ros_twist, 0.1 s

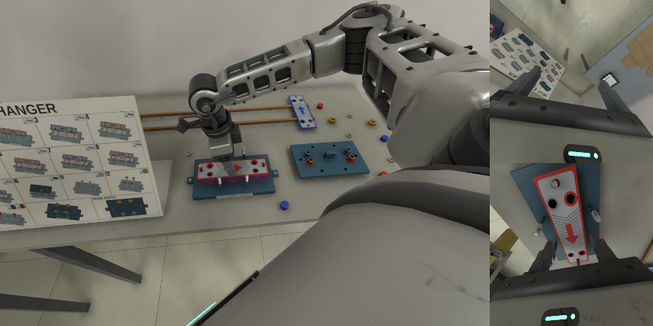R 397 -214 900, -9 -16 -98, 86 -51 0, 68. L 411 368 1352, 0 0 -100, 0 100 0, 110. Base. Head -36 52. Camera 101 -44 1327, 50 -36 -79, -59 -81 0

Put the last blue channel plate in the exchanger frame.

right_twist: {linear: {x: 0.015, y: -0.071, z: 0.127}, angular: {x: 0.08, y: -0.06, z: -0.29}}
right_gripper: {position: 0.068}
left_twist: {linear: {x: 0.000, y: 0.000, z: 0.000}, angular: {x: 0.00, y: 0.00, z: 0.00}}
left_gripper: {position: 0.110}
cmd_vel: {linear: {x: 0.000, y: 0.000}, angular: {z: 0.00}}
head: {pan: 0.00, tilt: 0.00}
